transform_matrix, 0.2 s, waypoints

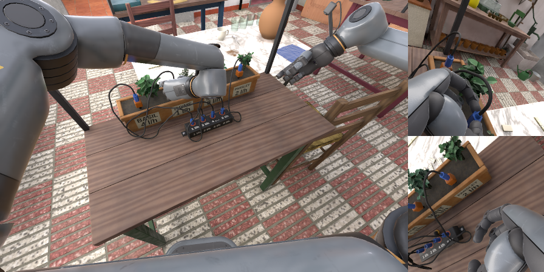R 578 -307 1005, -37 85 -38, 60 -9 -79, 13, tips 17 26 107, 26 67 109, 6 44 75, -13 40 66. L 660 53 950, 87 8 -48, 19 -97 17, 3, tips 16 -31 108, 25 -55 109, 6 -45 63, -14 -43 57. Base. Camera 124 -7 1331, 59 -6 -80, -10 -100 0
right matrix: 0.707 0.602 -0.371 0.578 0.524 -0.094 0.846 -0.307 0.475 -0.793 -0.382 1.005; gripper: 0.013; thumb: 0.017 0.026 0.107; index: 0.026 0.067 0.109; middle: 0.006 0.044 0.075; ring: -0.013 0.040 0.066
left matrix: 0.453 0.187 0.872 0.660 0.239 -0.967 0.083 0.053 0.859 0.171 -0.483 0.950; gripper: 0.003; thumb: 0.016 -0.031 0.108; index: 0.025 -0.055 0.109; middle: 0.006 -0.045 0.063; ring: -0.014 -0.043 0.057
base: 0.000 0.000 0.000

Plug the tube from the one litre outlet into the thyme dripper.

right index: 0.026 0.068 0.109; middle: 0.006 0.044 0.074
left matrix: 0.452 0.187 0.872 0.660 0.240 -0.967 0.083 0.053 0.859 0.171 -0.482 0.945; gripper: 0.000; thumb: 0.018 -0.035 0.106; index: 0.025 -0.050 0.106; middle: 0.006 -0.045 0.064; ring: -0.013 -0.042 0.057
